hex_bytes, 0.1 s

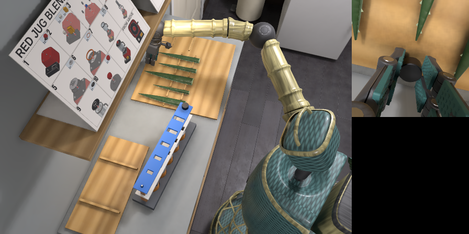R -134 1319 1154, -17 98 6, -31 0 -95, 26. Base. Camera 2223, 0 86 52, 100 0 0

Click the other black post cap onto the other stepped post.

810802783800800800D11800800800
